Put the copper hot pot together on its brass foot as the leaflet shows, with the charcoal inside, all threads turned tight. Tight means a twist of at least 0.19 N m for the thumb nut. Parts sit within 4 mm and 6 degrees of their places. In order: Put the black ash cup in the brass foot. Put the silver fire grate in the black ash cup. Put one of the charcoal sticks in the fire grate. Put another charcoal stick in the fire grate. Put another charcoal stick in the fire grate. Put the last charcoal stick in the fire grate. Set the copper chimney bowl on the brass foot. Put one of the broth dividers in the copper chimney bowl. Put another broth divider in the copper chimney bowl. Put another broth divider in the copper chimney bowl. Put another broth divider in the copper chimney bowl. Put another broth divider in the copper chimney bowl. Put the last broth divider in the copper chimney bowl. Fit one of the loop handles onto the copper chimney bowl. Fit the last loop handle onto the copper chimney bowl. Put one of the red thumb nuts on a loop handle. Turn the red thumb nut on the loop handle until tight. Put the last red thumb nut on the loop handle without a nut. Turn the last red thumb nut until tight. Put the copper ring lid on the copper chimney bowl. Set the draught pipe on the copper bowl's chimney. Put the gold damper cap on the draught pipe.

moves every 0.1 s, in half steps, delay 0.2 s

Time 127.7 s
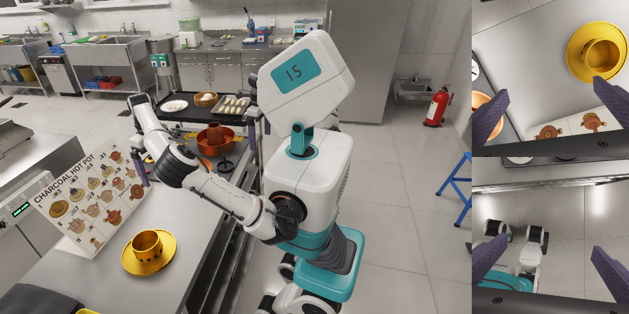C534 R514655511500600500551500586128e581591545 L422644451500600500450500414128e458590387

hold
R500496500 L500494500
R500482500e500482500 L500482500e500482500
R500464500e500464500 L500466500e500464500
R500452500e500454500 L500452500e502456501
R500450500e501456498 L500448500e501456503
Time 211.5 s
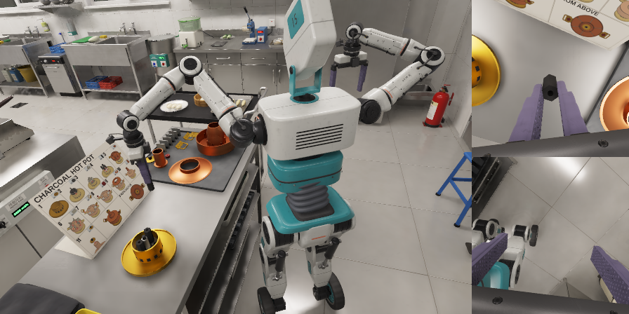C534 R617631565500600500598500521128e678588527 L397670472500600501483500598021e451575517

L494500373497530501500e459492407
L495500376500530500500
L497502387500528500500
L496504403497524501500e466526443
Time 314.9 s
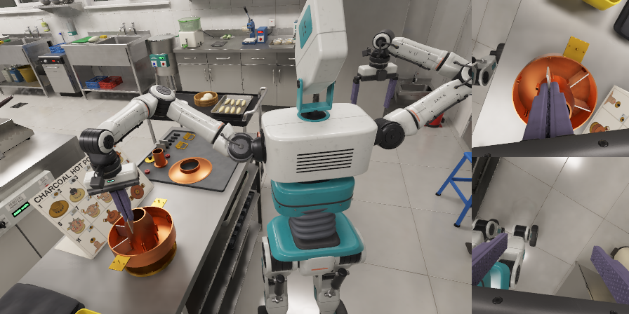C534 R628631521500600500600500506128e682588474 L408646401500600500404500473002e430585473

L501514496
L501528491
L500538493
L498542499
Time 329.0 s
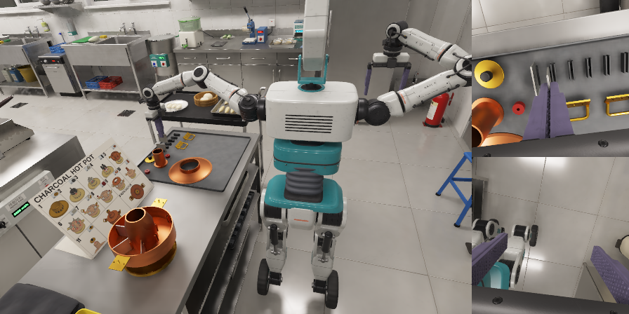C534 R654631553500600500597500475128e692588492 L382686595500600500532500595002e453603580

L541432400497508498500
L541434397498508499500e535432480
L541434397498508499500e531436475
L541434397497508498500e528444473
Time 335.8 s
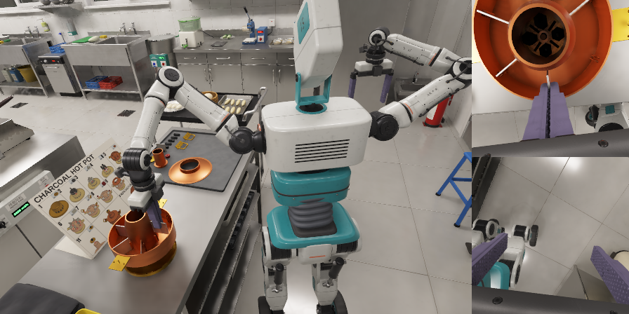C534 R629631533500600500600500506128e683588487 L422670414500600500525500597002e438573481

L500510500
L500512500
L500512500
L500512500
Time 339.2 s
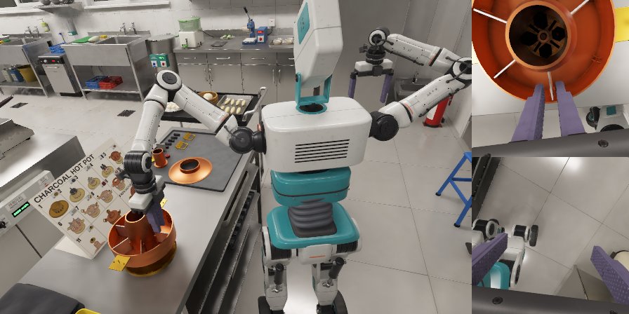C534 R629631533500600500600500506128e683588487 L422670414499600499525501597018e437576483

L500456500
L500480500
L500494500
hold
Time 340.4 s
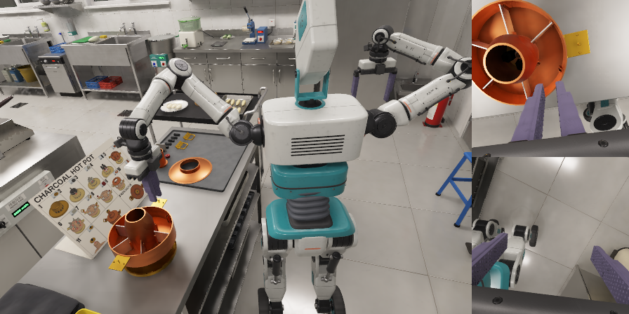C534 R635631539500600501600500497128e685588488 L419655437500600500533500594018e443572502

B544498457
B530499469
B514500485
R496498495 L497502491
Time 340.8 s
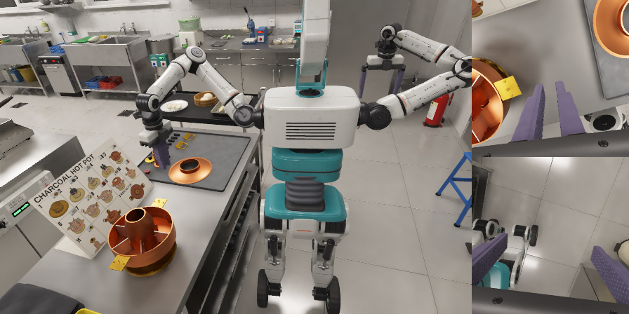C534 R647631548500600500599500483128e689588490 L418654480500600499546501589018e452572541

L498502492
hold
hold
hold
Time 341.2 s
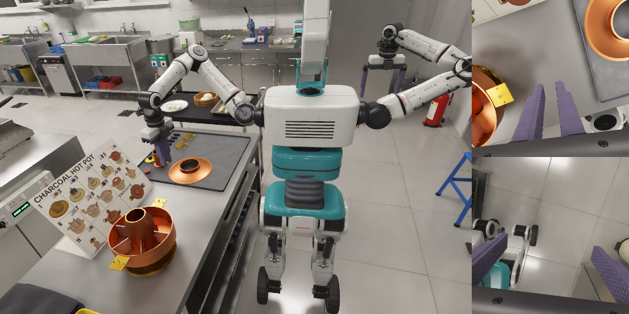C534 R648631548500600500598500482128e690588491 L418655482500600500548500588018e454572547

hold
L493506517
L486512539500498500500
L477520566500496500500
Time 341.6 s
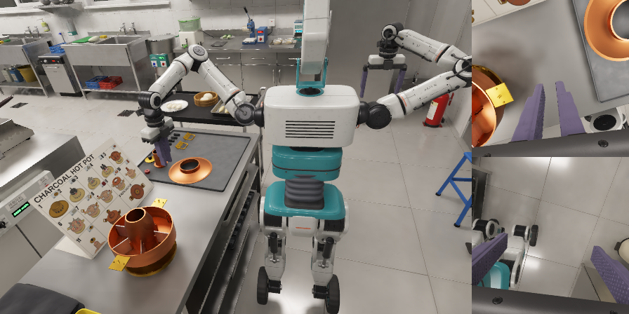C534 R648631548500600500598500482128e690588490 L418655483500600500547500588018e454572547

L468528590500496500500
L463534605500496500500
L459536615500494500500
L457536618502494501500
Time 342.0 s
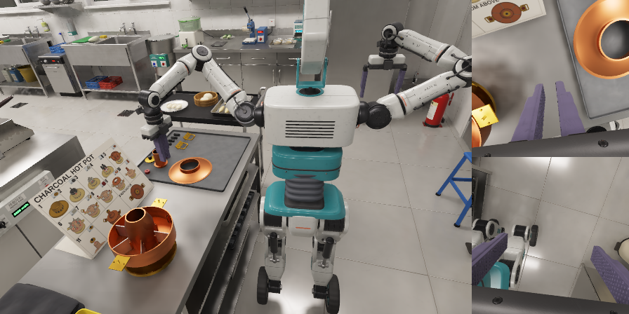C534 R648631548500600500598500482128e690588491 L412660499500600500545500589018e457575555

L456536620502494501500
L457536621502494501500
L457538621502494501500
L457538621502494501500
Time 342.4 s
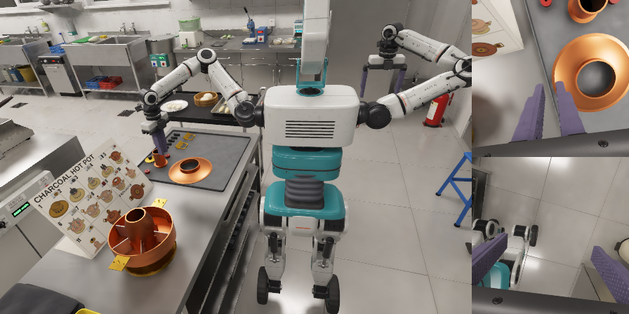C534 R648631548500600500598500482128e690588491 L403668524500600499541501591018e462581565

L456536620502494501500
L456536620503494502500
L456536620503494502500
L456536620502494501500
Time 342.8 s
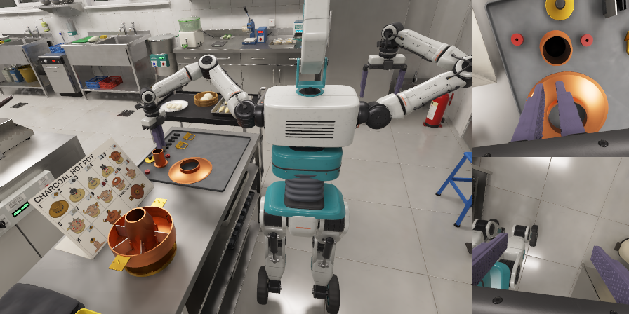C534 R648631548500600500598500482128e690588491 L393676550500600499537501593018e463589571

L455536617502494501500
L459534607
L463528594503496502500
L472520570
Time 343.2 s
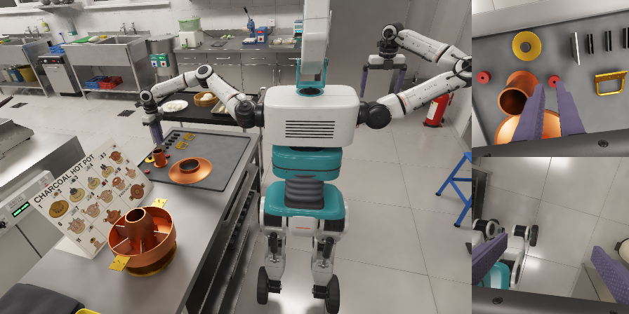C534 R648631548500600500598500482128e690588490 L384684576500600499533501595018e458601573

L481512545502498501500
L490504522
hold
hold
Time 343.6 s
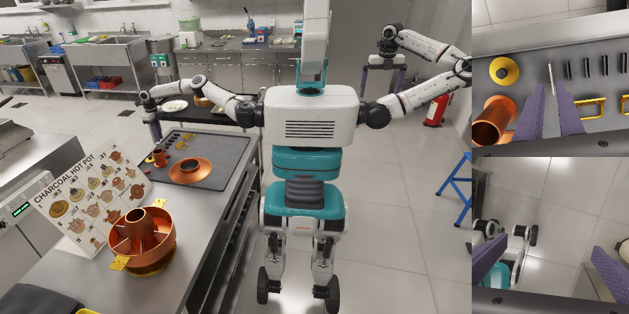C534 R648631548500600500598500482128e690588491 L379689589500600499531501595018e451610570

hold
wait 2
L497500498
hold
hold
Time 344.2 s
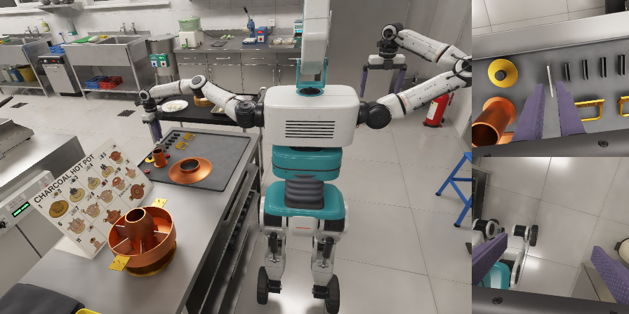C534 R648631548500600500598500482128e690588491 L379689589500600500531500595018e450611569

hold
L498514499
L497530501
L496540502
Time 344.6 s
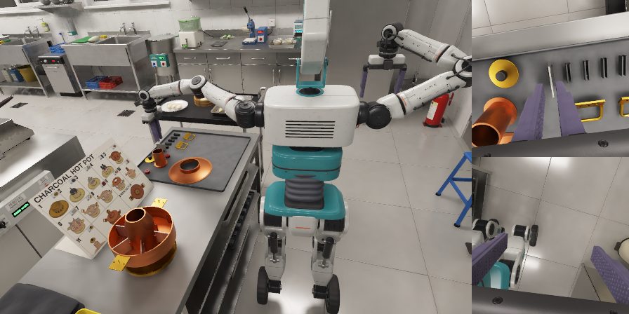C534 R648631548500600500598500482128e690588491 L378689589500600500531500595018e450611569

L498542503
L500536500
L500526500
L500514500
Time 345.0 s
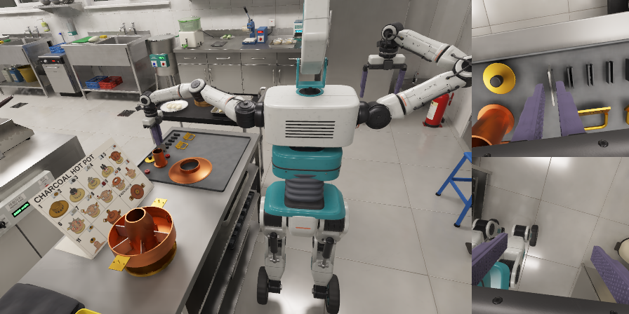C534 R648631548500600500598500482128e690588491 L378696589500600499531501595018e449615569

hold
hold
L500498500500500500482
hold
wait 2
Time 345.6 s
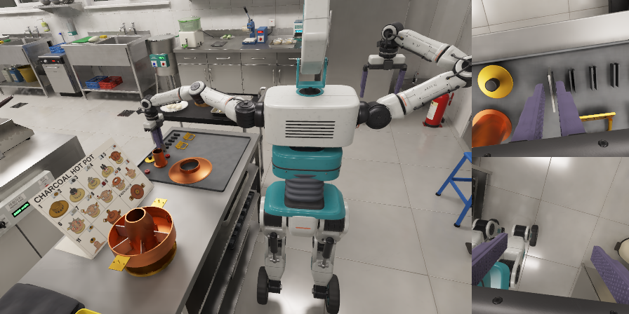C534 R648631548500600500598500482128e690588491 L378700589500600500531500595018e448617568

hold
hold
hold
L501500498500500500500
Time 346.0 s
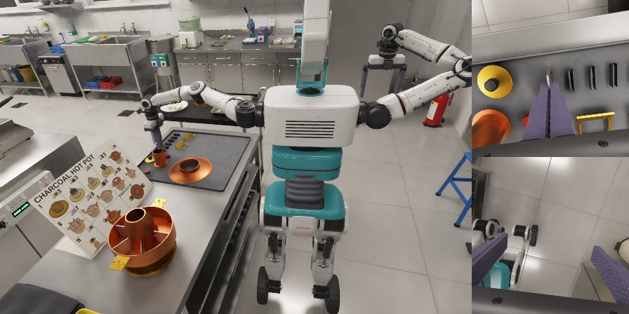C534 R648631548500600500598500482128e690588491 L378700590500600500531500595002e448617569

hold
hold
hold
L498482499
L499460497
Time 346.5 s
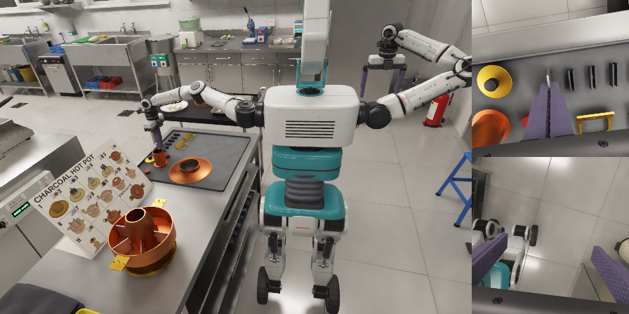C534 R648631548500600500598500482128e690588491 L378700590500600500531500595002e449617569

L503438488500498500500
L511426473500494500500
L521426444500486500500
L530434412498478499500
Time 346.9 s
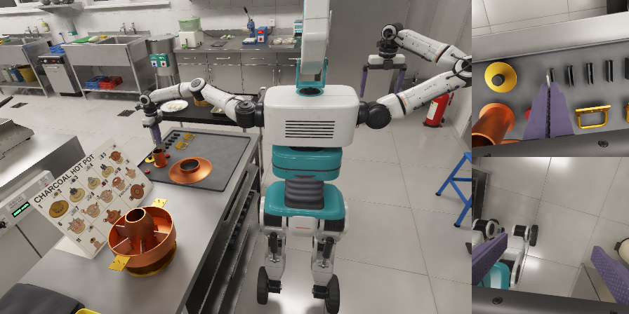C534 R648631548500600500598500482128e690588491 L378692588500600500530500595002e450612569

L537438395498474499500
L541440390498472499500
L541440390498472499500
L539442389497472498500
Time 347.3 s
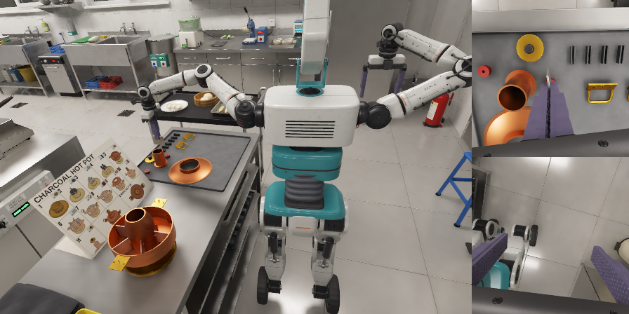C534 R648631548500600500598500482128e690588491 L384677572499600501516499599002e459598572

L539442389497472498500
L539440389498472499500
L539440389498472499500
L540442387497472498500
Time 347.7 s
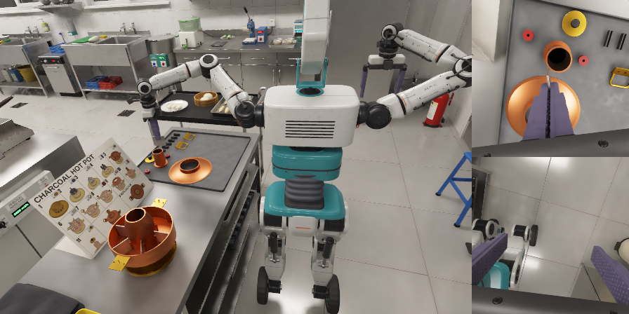C534 R648631548500600500598500482128e690588491 L393664548499600501495499600002e464588571

L538446386497472498500
L539452384498472499500
L540464380498472499500
L540476380498470499500
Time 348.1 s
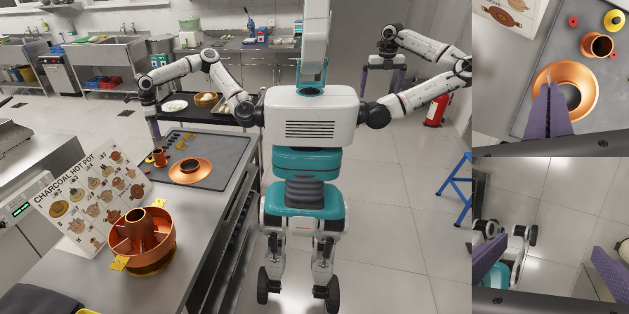C534 R648631548500600500598500482128e690588491 L402651524499600501474499597002e464581566

L537490388498470499500
L534498400498474499500
L526500426497482498500
L515500452497490498500
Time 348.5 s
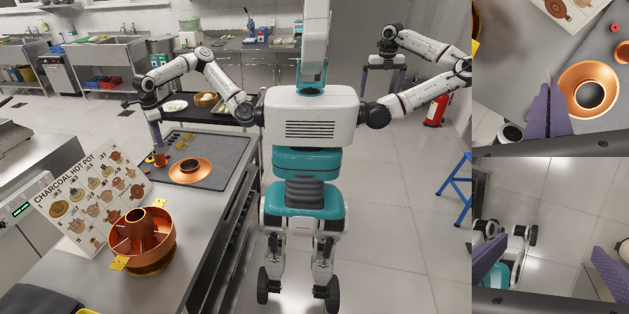C534 R648631548500600500598500482128e690588491 L411646499499600501453498588002e457577557

L506500477
L503500492500498500500
hold
hold
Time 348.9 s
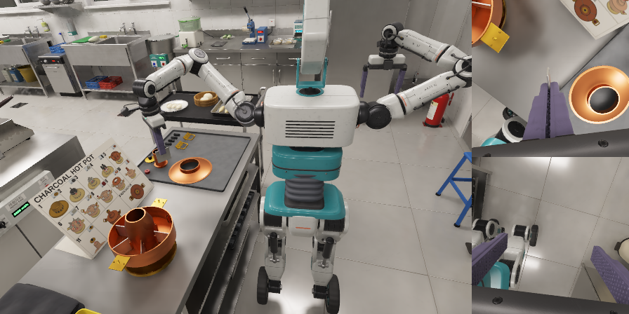C534 R648631548500600500598500482128e690588491 L415646487500600500445500584002e453577552

hold
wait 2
L499498502
hold
hold
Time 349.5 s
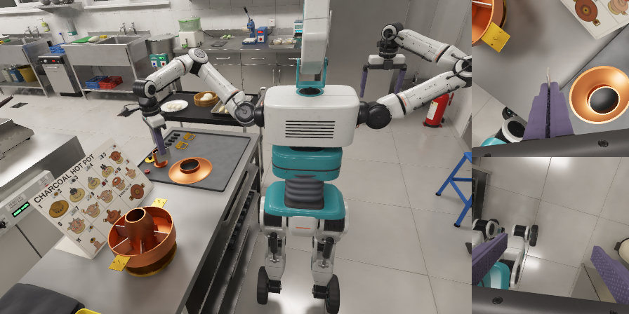C534 R648631548500600500598500482128e690588491 L415646487500600501445500583002e453577552

hold
B495500505
B484500519
L501502496500500500500 B470499537
R496498495 L498502492 B459498551
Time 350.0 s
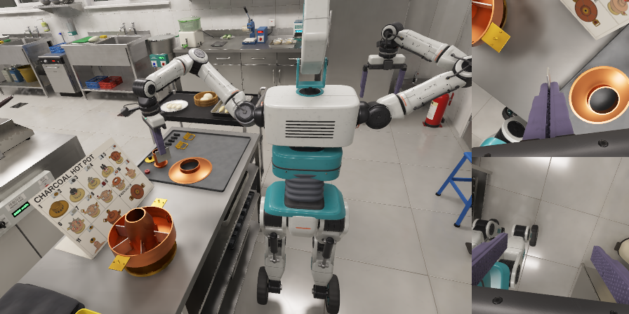C534 R648631549500600500598500482128e690588491 L415645486500600500445500583002e452577551

B454498556
L499500497 B457498551
B468499538
L502498504 B484499520
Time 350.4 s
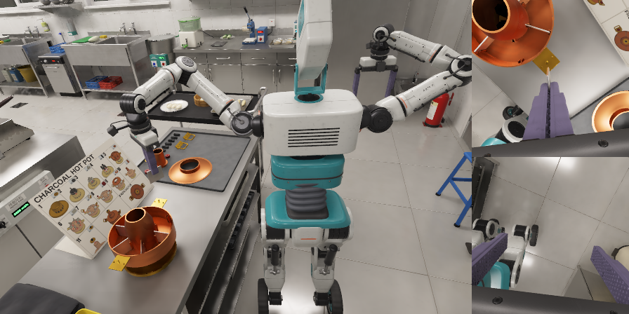C534 R636631544500600500600500496128e686588493 L415646450500600501434500575002e443577520

hold
R503502507 L501498510
hold
hold
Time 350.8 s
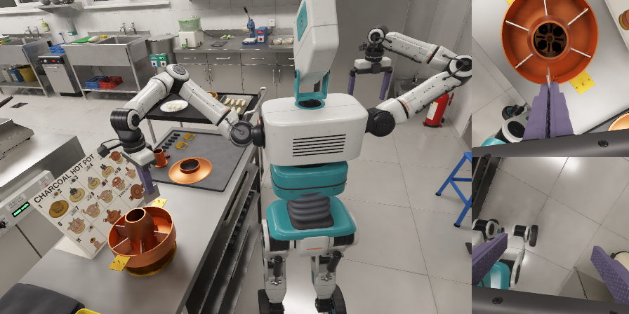C534 R631631540500600500600500503128e684588493 L417646430500600501428499570002e440577502

hold
hold
hold
hold
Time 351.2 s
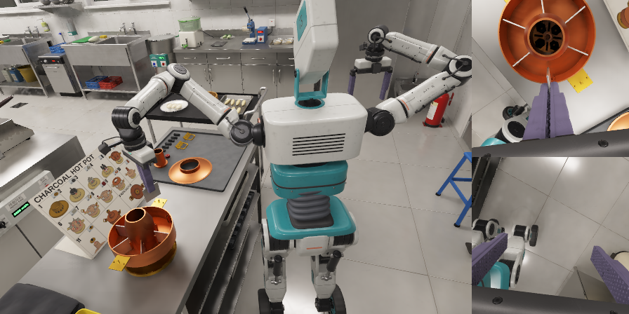C534 R632631541500600500600500503128e685588493 L417646432500600500428500570002e440577503

L501514506
L502528508
L502538508
L501542503
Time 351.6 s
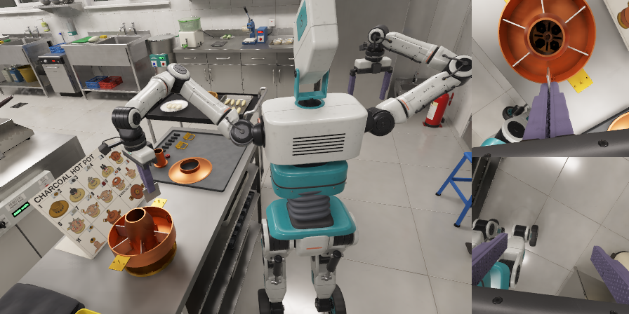C534 R632631541500600500600500503128e685588493 L417647432500600500428500570002e440577503

L500544500
L498544499
L498544499
L498542499
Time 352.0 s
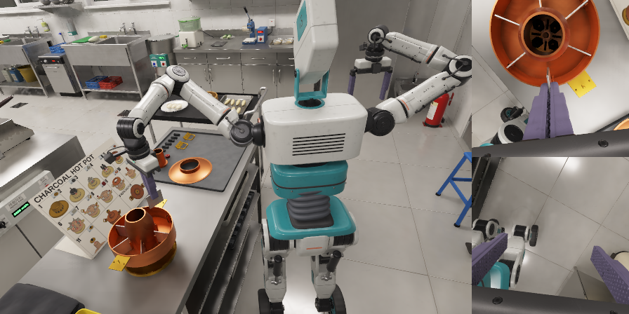C534 R632631541500600500600500503128e685588493 L417654433500600500428500570002e439579504

L500538500
L500532500
L500518500
hold
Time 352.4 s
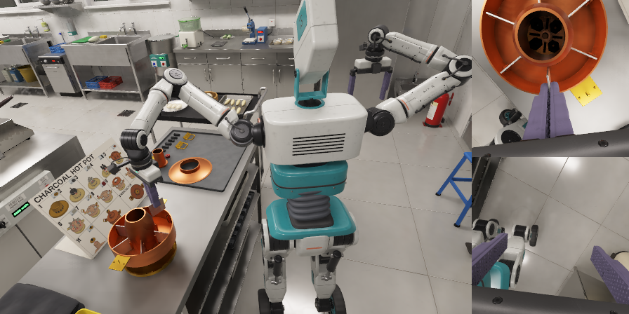C534 R632631541500600500600500503128e685588493 L417665433500600500428500570002e437581503

hold
hold
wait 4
L500502500
L498506499
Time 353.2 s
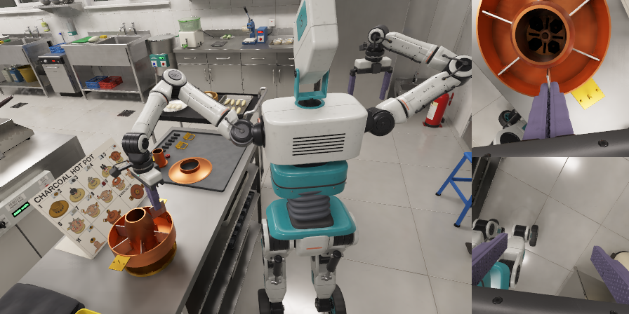C534 R632631541500600500600500503128e685588493 L417667433500600500428500570002e436581503

L498510499
L500512500
L500512500
L500510500
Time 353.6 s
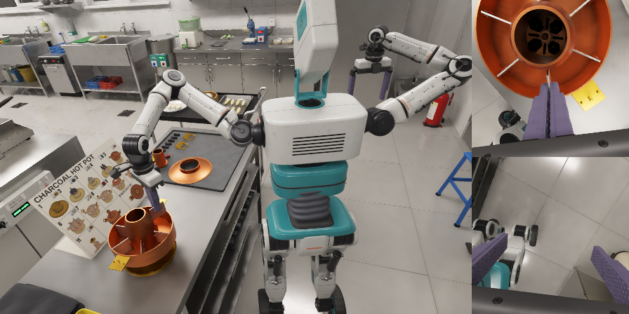C534 R632631541500600500600500503128e685588493 L417669433500600500428500570002e436582502

L500510500
L500510500
L500512500
L500512500
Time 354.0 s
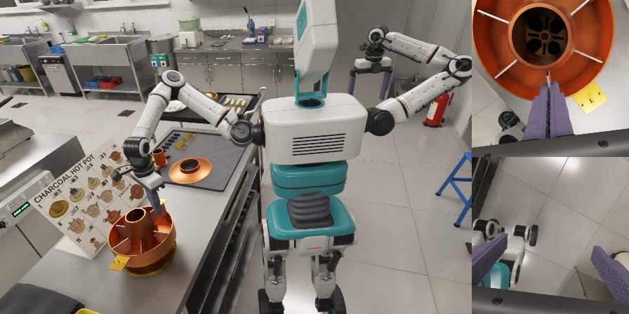C534 R632631541500600500600500503128e685588493 L417671433500600500428500570002e436582502

L500510500
L501510498
L501512498
L502512501
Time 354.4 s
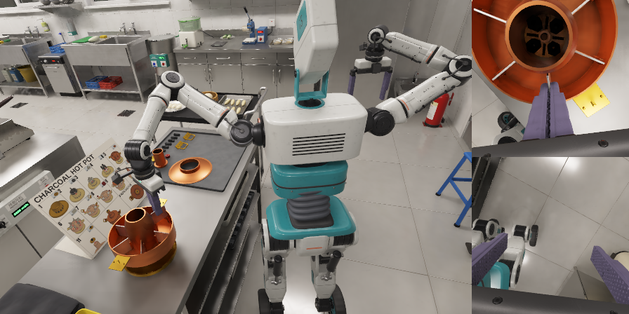C534 R632631541500600500600500503128e685588493 L417674433500600500428500570002e435583501

L500510500
L500510500
L500510500
L500510500
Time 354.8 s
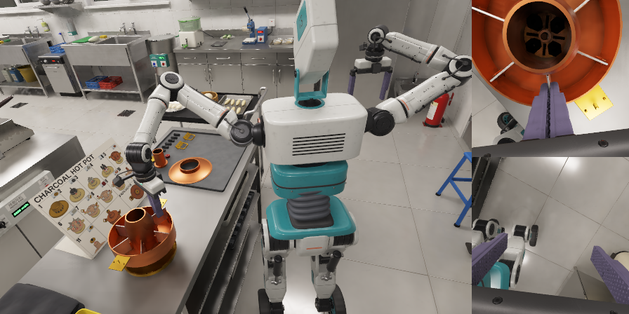C534 R632631541500600500600500503128e685588493 L417676432500600500428500570002e434583501

L500510500
L500512500
L500512500
L500510500
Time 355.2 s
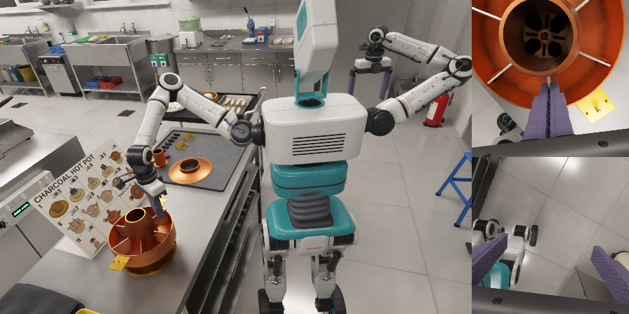C534 R632631541500600500600500503128e685588493 L417679433500600500428500570002e434584500

L500510500
L500512500
L500512500
L500508500
